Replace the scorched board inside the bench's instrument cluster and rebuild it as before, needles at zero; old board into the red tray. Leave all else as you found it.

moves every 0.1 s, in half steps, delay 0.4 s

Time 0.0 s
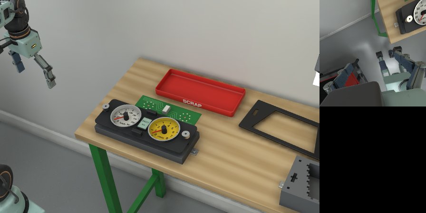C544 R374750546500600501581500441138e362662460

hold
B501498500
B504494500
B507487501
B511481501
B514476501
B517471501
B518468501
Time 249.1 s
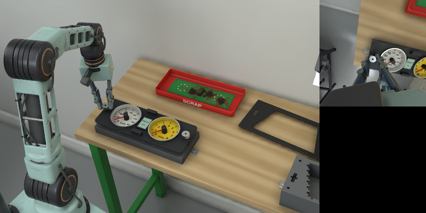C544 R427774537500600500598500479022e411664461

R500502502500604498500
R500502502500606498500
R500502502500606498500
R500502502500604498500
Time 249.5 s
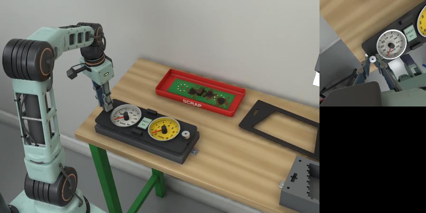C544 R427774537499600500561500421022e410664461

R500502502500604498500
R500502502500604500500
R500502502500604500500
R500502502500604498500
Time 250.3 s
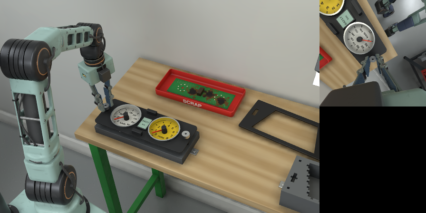C544 R427774537500600500420500440022e409663461

R500502502500498500500
R500500500500456500500
R500500500500412500500
R500500500500392500500
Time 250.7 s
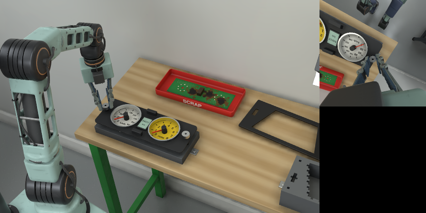C544 R427774537500600500403500478025e408663462

R500500500500392500500
R500500500500390500500
R500500500500390502500
R500500498500392502500
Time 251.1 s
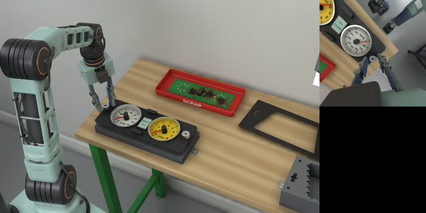C544 R427774537500600500421500439036e409664462

R500500500500390502500
R500500500500388500500
R500500500500390500500
R500500500500390500500
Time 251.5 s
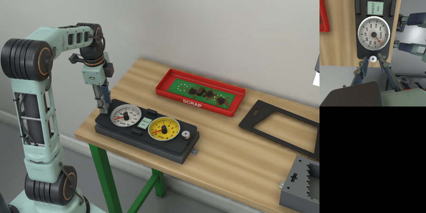C544 R427774537500600500492500400036e409664461

R500500500500390500500
R500500500500390502500
R500500500500390502500
R500500500500392500500
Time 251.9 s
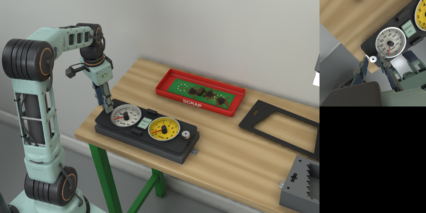C544 R427774537500600500569500428036e410663461

R500500500500390500500
R500500500500390500500
R500500500500390500500
R500500500500388500500
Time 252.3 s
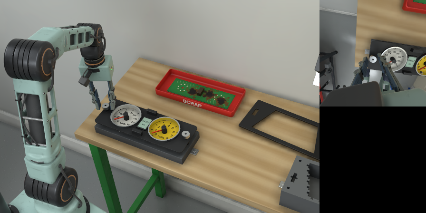C544 R427774537500600500600500502036e411664461

R500500500500390500500
R500500500500392500500
R502500500500390500500
R500500500500390500500
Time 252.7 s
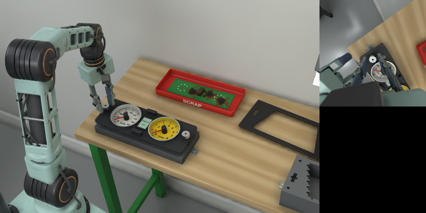C544 R427774537500600500565500576036e412664461

R500500500500390500500
R500500500500390500500
R500500500500398502500
R500500500500430502500
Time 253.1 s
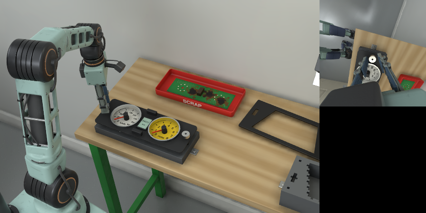C544 R427774537500600500488500599036e413664461

R500500500500470500476
R500500500500490498500
R500500500500494500500
hold
